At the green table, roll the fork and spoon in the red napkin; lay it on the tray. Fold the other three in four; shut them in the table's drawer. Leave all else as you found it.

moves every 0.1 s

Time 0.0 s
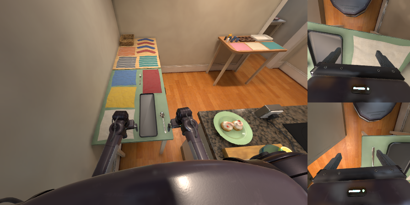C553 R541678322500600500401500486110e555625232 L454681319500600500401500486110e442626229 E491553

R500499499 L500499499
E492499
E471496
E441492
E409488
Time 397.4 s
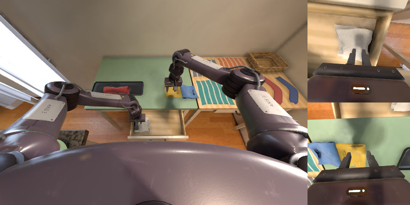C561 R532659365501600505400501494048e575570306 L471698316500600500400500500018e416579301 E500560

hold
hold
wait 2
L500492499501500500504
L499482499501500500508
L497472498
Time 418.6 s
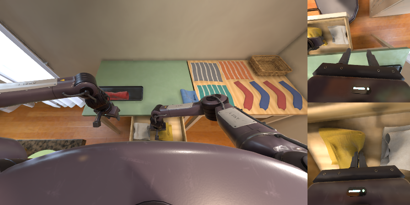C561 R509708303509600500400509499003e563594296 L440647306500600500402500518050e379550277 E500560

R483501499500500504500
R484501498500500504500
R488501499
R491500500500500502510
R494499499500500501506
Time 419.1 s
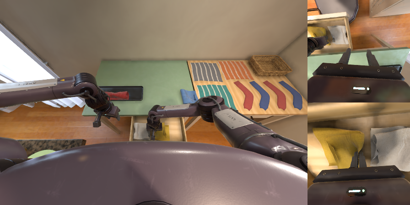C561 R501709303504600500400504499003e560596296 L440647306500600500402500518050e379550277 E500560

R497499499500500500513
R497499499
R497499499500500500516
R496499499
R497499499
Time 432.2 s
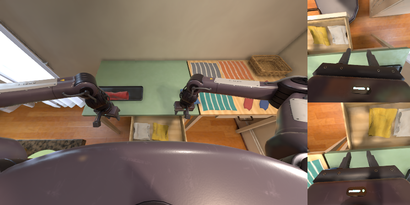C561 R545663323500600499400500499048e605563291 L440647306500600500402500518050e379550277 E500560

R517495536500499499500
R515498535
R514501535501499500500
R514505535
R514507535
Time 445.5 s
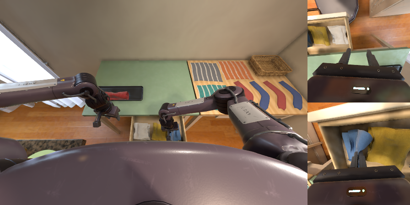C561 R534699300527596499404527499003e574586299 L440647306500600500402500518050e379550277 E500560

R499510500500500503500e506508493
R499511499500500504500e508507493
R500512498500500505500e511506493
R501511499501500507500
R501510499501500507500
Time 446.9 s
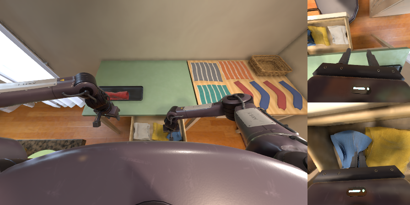C561 R533708300513599500401513499003e582590294 L440647306500600500402500518050e379550277 E500560

hold
R499499500500500503510
R497498500500500505513
R497498499500500505500
R497497499500500505521
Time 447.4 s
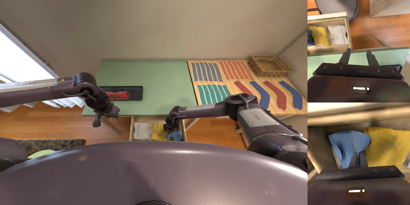C561 R532707300507600500400507499009e584589293 L440647306500600500402500518050e379550277 E500560

R497497500500500506500
R497497500500500506500
R498497499
R499497499
R499494499
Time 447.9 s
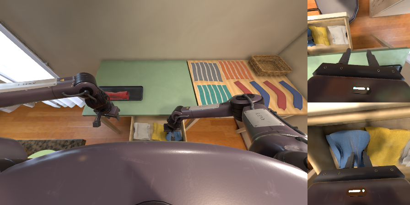C561 R531705300500600500400500499024e588588292 L440647306500600500402500518050e379550277 E500560

R499490499
R499486499
R500483499
R503480499e507488503
R507478499
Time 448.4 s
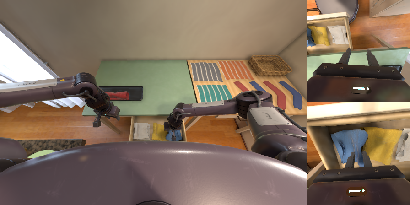C561 R531696300500600500400500499024e591584293 L440647306500600500402500518050e379550277 E500560

R509481499
R508485500
R505492500
R502497499
hold
hold
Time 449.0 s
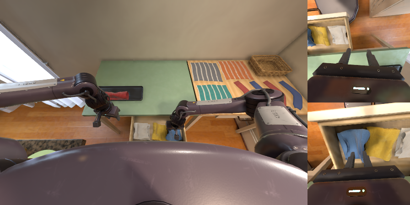C561 R534691300500600500400500499024e596580292 L440647306500600500402500518050e379550277 E500560

R504504499500500501495
R509508499500500503500
R514513499500500505493
R516516500500500506500
R514517499500500505493
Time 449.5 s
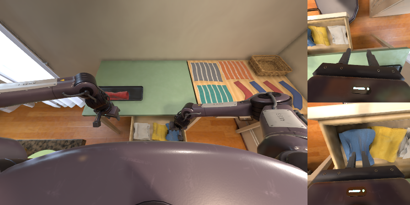C561 R539697301494600499400494499017e601580288 L440647306500600500402500518050e379550277 E500560

R510517499501500505500e505502494
R505516499501500504500
R502515500500500503500
R500515499
R499514499500500501500
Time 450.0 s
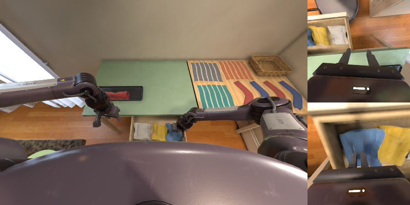C561 R541706301488599500401488499010e601583286 L440647306500600500402500518050e379550277 E500560

R499510499500500501503
R500506500501500501508
R498503499
R496500499500500500518
R495499500
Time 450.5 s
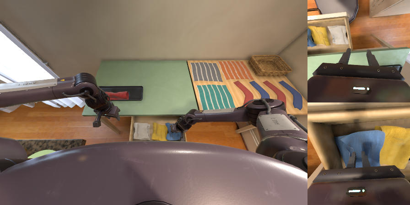C561 R540709300486599500401486499024e599585285 L440647306500600500402500518050e379550277 E500560

R495499499500500500514
R495499499
R494498499500500500510
R494499499
R494499499500500499506
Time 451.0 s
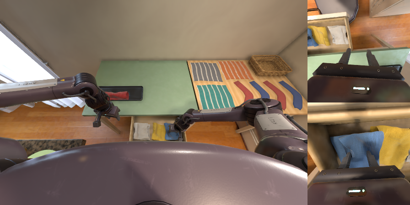C561 R537709300487599500401487499048e598586286 L440647306500600500402500518050e379550277 E500560

R496499500500500498500
R497499500500500497500
hold
R499500499500500499500
R500502499500500494500
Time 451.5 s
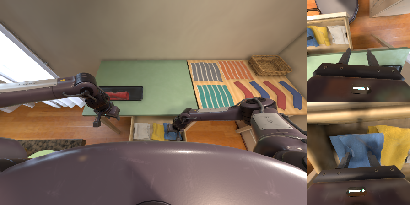C561 R536709300490600499400490499054e595587288 L440647306500600500402500518050e379550277 E500560

R500503499500500489500e479505511
R500501499500500489500
R501498500501500491510
R503497499501500495500
R505498499500500498520
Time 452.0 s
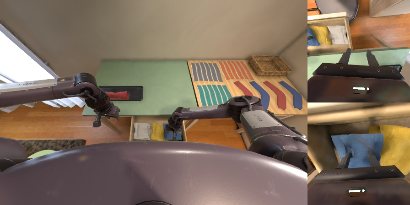C561 R536709300506600500400506499054e588590291 L440647306500600500402500518050e379550277 E500560

R507499499
R507500499500500501529
R506500499
R506499500500500501505
R504499500
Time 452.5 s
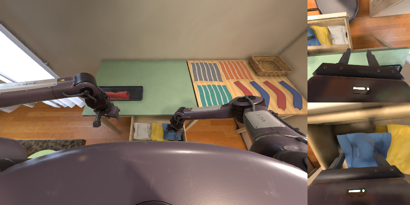C561 R539709300506600500400506499088e590588291 L440647306500600500402500518050e379550277 E500560

R503500499
hold
R501500499500500501500
R500500499500500502500
R500501499500500503500
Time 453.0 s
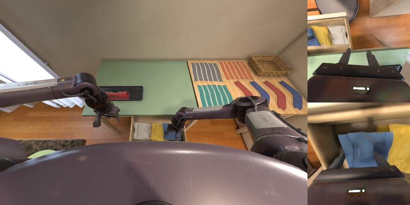C561 R540709300504600500400504499088e591588290 L440647306500600500402500518050e379550277 E500560

R500501499500500503500
R501499499500500503500
R500491499
R500482500e507489503
R500478500e507487504
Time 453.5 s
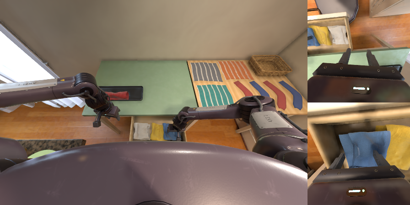C561 R540706300500600499400500499088e595585289 L440647306500600500402500518050e379550277 E500560

R500477499e507488502
R499477499e507489501
R499478499500500500493e506491501
R497479495e505492501
R494480491e503493502
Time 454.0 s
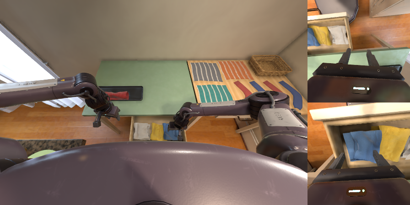C561 R539693300500600500400500499088e599580290 L440647306500600500402500518050e379550277 E500560

R493481490e502494502
R494482491500500500493e501495502
R496489494
R499496498500500500493
R500499499
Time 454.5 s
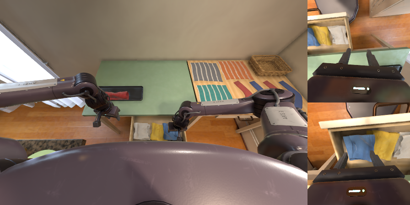C561 R536686296500600500400500499068e600577290 L440647306500600500402500518050e379550277 E500560

R501500499500500500492
hold
R501501499500500500494
R502506500
R504512502500500499495
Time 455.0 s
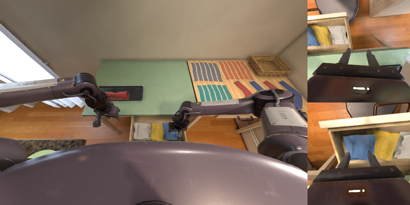C561 R536687296500600500400500499054e600578290 L440647306500600500402500518050e379550277 E500560

R507520503500500497500
R509526503500500496494
R508526503
R506523502500500498500e491508502
R504518501
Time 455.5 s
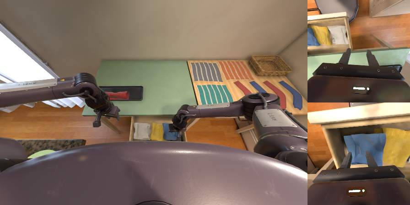C561 R540701298506600499400506499043e595584291 L440647306500600500402500518050e379550277 E500560

R503515499
R502512499
R501510499
R501509499
R501508499
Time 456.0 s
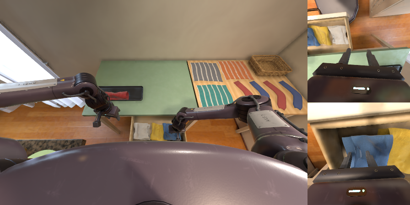C561 R541708298506600499400506499043e592587290 L440647306500600500402500518050e379550277 E500560

R501506500
R500504499501500500494
R499502499
R498501499500500500493
R497500500500500499500
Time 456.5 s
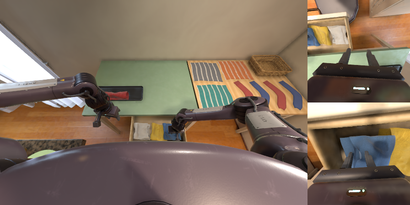C561 R541710298506600500400506499036e591589290 L440647306500600500402500518050e379550277 E500560

R496499499500500498493
R496499499500500498500
R496499499500500498493
R497499500500500498500
R497499500500500497494
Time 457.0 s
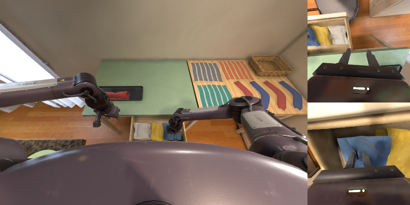C561 R538710298510599499401510499022e588590291 L440647306500600500402500518050e379550277 E500560

hold
hold
R500500499
hold
hold
hold
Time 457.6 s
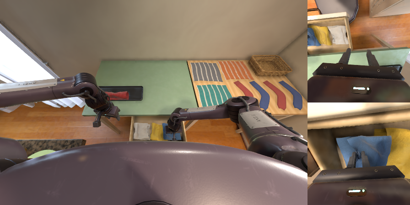C561 R538710299512599499401512499016e586591291 L440647306500600500402500518050e379550277 E500560

R499499499500500498494
R498499499500500497500
R497500499500500497494
R498500499
R498500499501500500497
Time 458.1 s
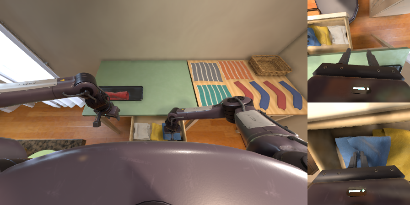C561 R536710298516599499401516499010e583592292 L440647306500600500402500518050e379550277 E500560

R500500499501500500500
hold
hold
R500499500500500500497
Re497498503
